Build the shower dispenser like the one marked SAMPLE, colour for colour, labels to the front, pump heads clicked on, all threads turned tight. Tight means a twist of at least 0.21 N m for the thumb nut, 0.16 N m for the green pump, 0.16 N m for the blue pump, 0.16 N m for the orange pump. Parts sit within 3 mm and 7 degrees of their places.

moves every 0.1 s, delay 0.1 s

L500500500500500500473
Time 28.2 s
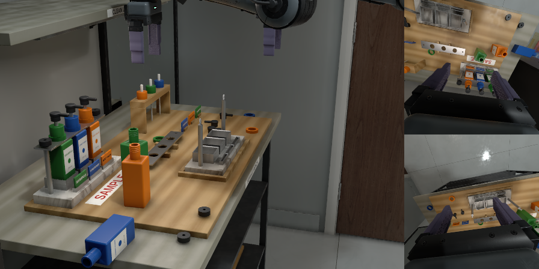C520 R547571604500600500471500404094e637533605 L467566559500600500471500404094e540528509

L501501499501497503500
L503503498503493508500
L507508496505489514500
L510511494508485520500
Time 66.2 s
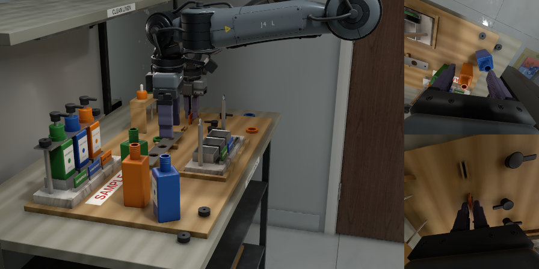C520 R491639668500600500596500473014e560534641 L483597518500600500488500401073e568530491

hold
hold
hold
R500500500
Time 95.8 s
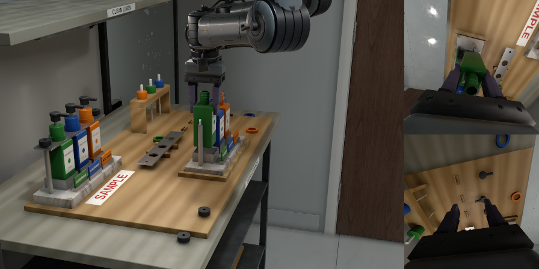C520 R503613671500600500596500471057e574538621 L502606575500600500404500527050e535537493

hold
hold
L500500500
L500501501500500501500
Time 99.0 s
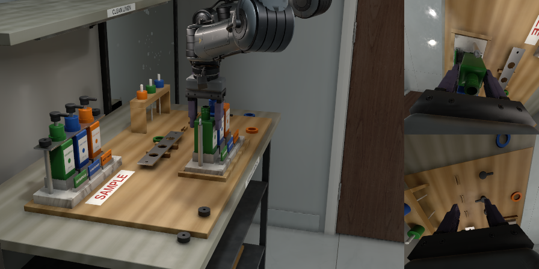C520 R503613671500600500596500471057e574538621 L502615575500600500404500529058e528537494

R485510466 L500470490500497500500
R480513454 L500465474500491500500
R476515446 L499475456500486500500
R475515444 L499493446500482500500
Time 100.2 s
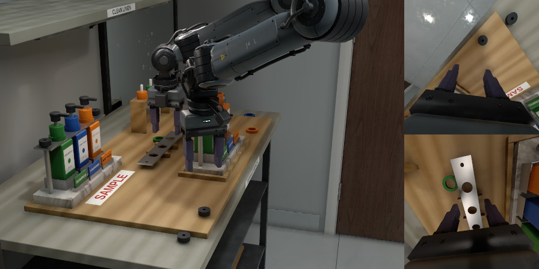C520 R473632607500600500596500471057e555536614 L501624522500600500406500467058e551527462

R496512489 L500530465500488500500
R498505496 L500525480500493500500
L500516491500497500500
R500500501
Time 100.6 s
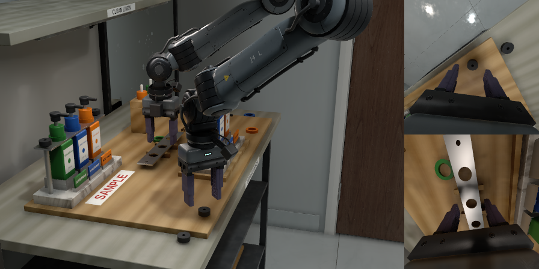C520 R471636602500600500596500471057e548534611 L500636509500600500412501453058e552526460

hold
hold
R500501500
R500506500
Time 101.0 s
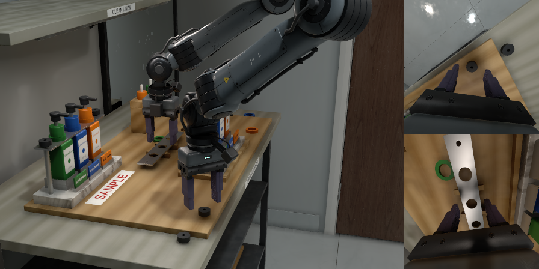C520 R471636602500600500596500471057e548534612 L500637509500600500412500453058e551526460

R500510499
R499510499
R500508499
R500505500
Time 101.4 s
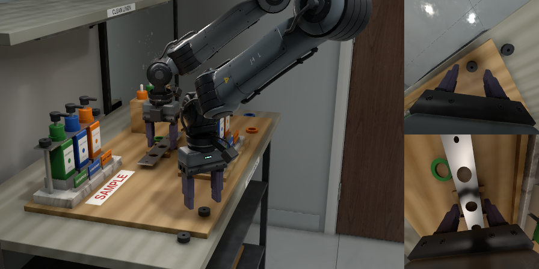C520 R471640602500600500596500471057e546534611 L500637509500600500412500453058e551526460

hold
hold
hold
R500500500500500500460
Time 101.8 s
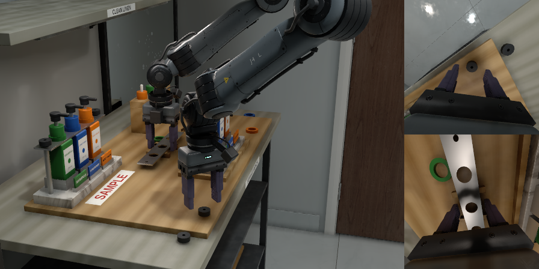C520 R471641602500600500596500471057e545533611 L500637509500600500412500453058e551526460

R500500500500500500460
R500500500500500500460
hold
R500500500500500500460
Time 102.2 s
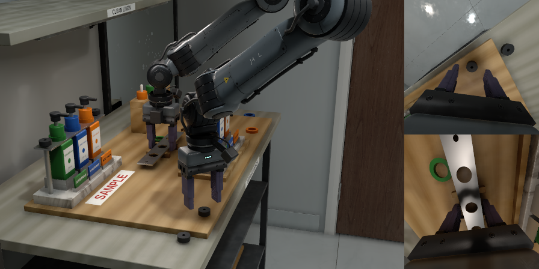C520 R471641602500600500596500471045e545533611 L500637509500600500412500453058e551526460

R500500500500500500490
R500493500500500500490
R501482499500500500490
R506468498
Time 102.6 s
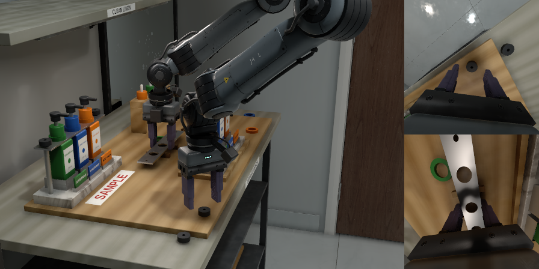C520 R471638602500600500596500471043e546534611 L500637509500600500412500453058e551526460

R515457496
R524452494
R528451492
R529451491
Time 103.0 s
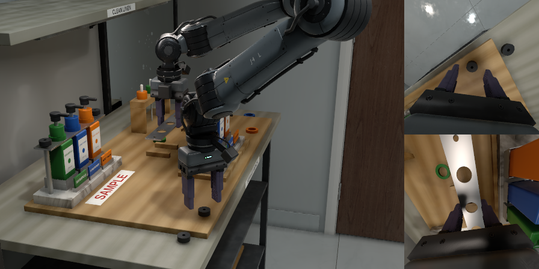C520 R479620600500600500596500471043e562537613 L500637509500600500412501453058e551526460

R530452491
R531453491
R533456491
R536470490
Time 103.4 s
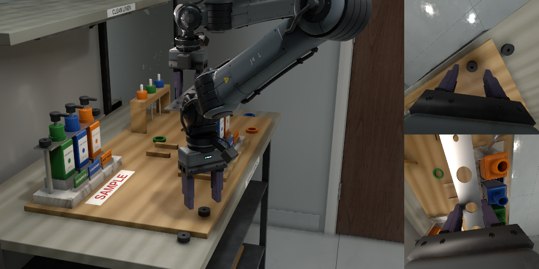C520 R493599595500600500596500471043e578537620 L500637509500600500412501453058e551526460

R538493490
R531511492
R516518495
R504515498
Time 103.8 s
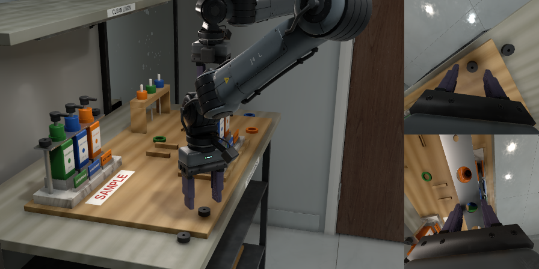C520 R507597592500600500596500471043e589535627 L501637509500600500412501453058e551526460

R500507500
hold
hold
hold
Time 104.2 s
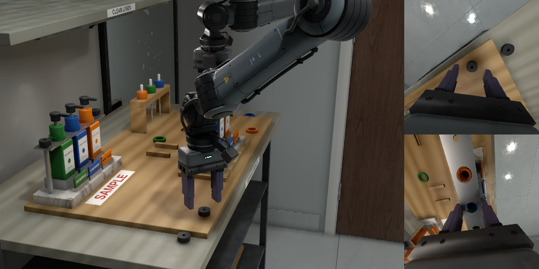C520 R507600591500600500596500471043e590535626 L500637509500600500412500453058e551526460

R500500499
R500501499
R499502499499500501500
R499503499
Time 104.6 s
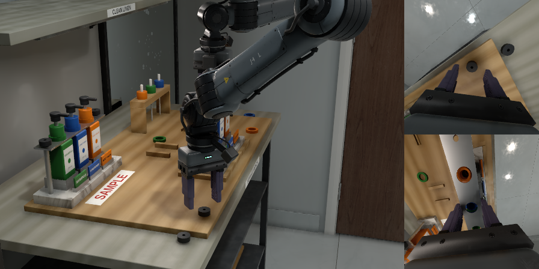C520 R507601591500600500596500471043e590535626 L500637509500600500412500453058e551526460

R500504500
R500504500
R500504500
R500505500
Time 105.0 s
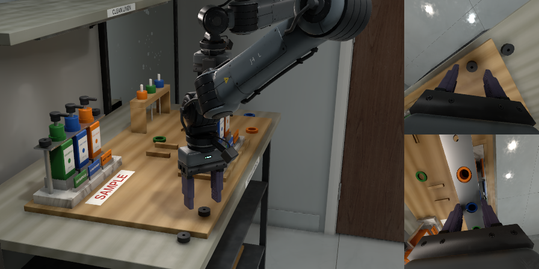C520 R507603591499600499596500471043e590535625 L500637509500600500412500453058e551526460

R500505500
R500504500
R500504500
R500504501
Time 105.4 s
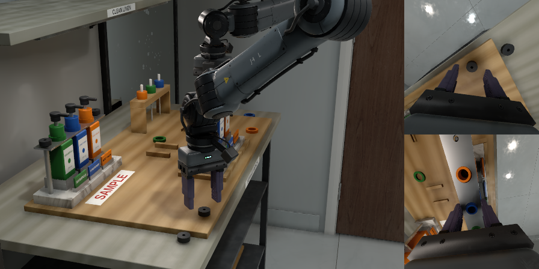C520 R507605591499600499596500471043e590535624 L500637509500600500412500453058e551526460

R500504500
R500505500
R500505500
R500504500
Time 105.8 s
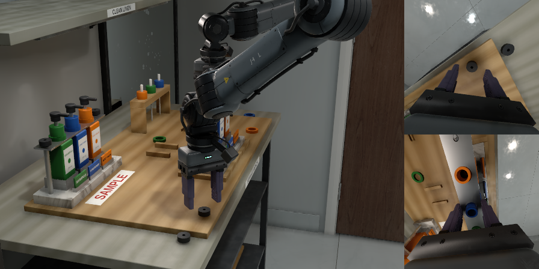C520 R507608591499600499596500471043e590535624 L500637509500600500412500453058e551526460

R500504500
R500504500
R500503500
hold
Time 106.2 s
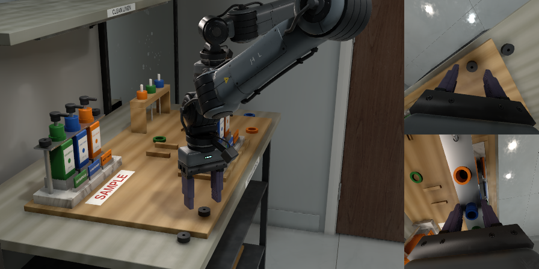C520 R507609591500600499596500471043e590535623 L500637509500600500412500453058e551526460

R500499500
R500499500500500500500
hold
hold
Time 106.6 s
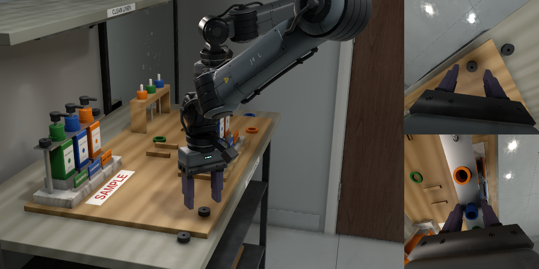C520 R507609591500600499596500471043e590535623 L500637509500600500412500453058e551526460

hold
hold
R499500500500500500510 L500500500500500500485
hold
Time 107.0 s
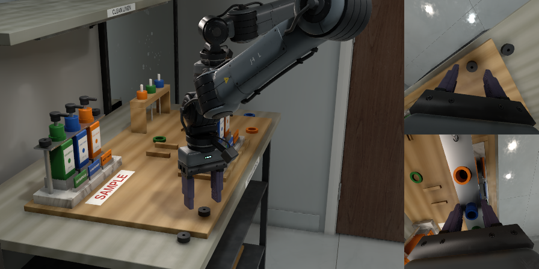C520 R507609591500600499596500471043e590535623 L500637509500600500412500453058e551526460

hold
hold
hold
hold
